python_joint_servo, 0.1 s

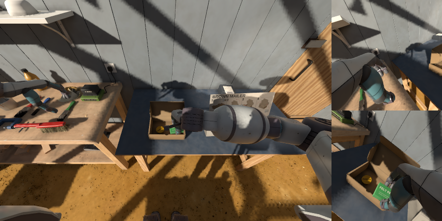R joints 71 47 -82 135 27 -85 78, 503 -62 957, -1 0 -100, 99 15 -1, 44, tips 21 24 153, 29 89 154, 6 89 154. L joints 47 106 -49 114 119 -28 -9, 535 524 1133, 9 -27 -96, -98 17 -14, 69, tips 22 -13 154, 30 -102 155, 6 -103 155. Torso joints 541. Base. Head 0 49. Camera 142 0 1517, 66 0 -75, 0 -100 0
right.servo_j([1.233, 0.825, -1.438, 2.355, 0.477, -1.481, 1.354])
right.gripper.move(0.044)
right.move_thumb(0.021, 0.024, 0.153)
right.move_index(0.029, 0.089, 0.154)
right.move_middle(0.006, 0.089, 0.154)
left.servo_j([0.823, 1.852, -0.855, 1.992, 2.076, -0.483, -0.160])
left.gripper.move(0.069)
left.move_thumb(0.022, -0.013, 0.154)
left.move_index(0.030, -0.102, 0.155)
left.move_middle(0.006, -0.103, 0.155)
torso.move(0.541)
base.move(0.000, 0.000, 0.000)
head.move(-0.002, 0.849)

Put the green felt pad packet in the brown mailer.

right.servo_j([1.193, 0.754, -1.454, 2.273, 0.400, -1.550, 1.459])
right.gripper.move(0.029)
right.move_thumb(0.023, 0.041, 0.150)
right.move_index(0.030, 0.079, 0.153)
right.move_middle(0.006, 0.084, 0.153)
left.servo_j([0.826, 1.853, -0.856, 1.992, 2.080, -0.483, -0.162])
left.move_thumb(0.022, -0.012, 0.153)
left.move_middle(0.006, -0.102, 0.155)
head.move(0.001, 0.848)
